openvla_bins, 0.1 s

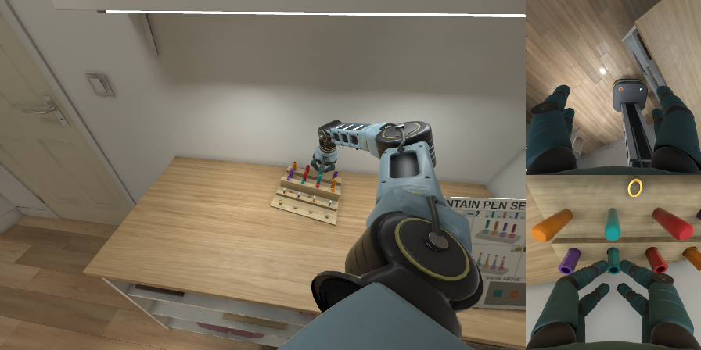R 261 -38 881, 12 49 86, -93 -24 27, 13, tips 19 -14 131, 19 15 132, -19 13 131, -19 -13 131. L -477 170 256, 0 75 66, 70 -47 54, 112, tips 19 66 131, 19 -66 131, -19 -66 131, -19 66 131. Base. Head -46 41. Camera 622, 0 -75 -66

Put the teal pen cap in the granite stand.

128 128 128 128 128 128 34 128 128 128 128 127 127 128 127 128 128 129 128 128 128 128 128 128 128 255 128 128 128 128 128 128 128 128 128 128 128 128 128 128 128 128 128
